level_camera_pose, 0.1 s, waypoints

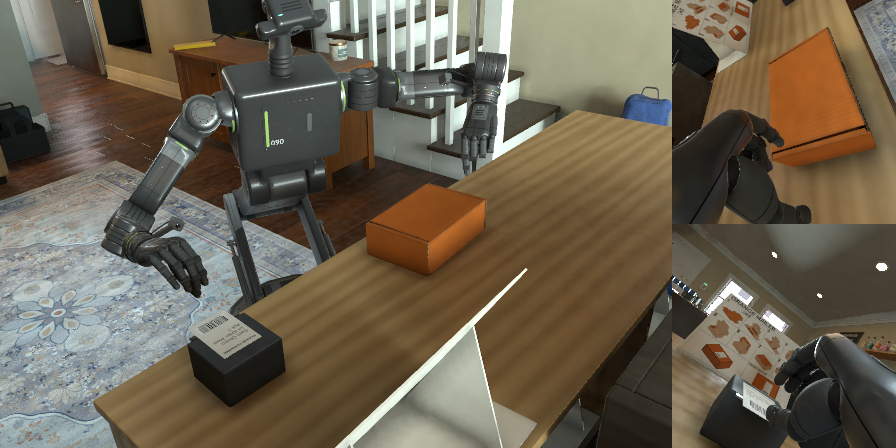R -287 609 913, 59 58 -56, 43 -81 -39, 22, tips 15 28 125, 21 66 125, 4 65 126, -12 66 122, -28 68 109. L 285 585 1343, 2 100 5, 38 -5 92, 48, tips 15 -3 124, 15 -90 126, 6 -43 75, -10 -40 66, -22 -39 60. Base. Camera 728, -3 48 88, 100 6 0
R428652478559558444543419461022t500500500i500500500m500500500r500500500l500500500 L571646586502600505538495592048t500500500i500500500m500500500r500500500l500500500 B500500500

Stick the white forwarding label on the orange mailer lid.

R426653475557556440539417459022 L571646586502600505538495592047i500501500m500500499r500500499l500499499
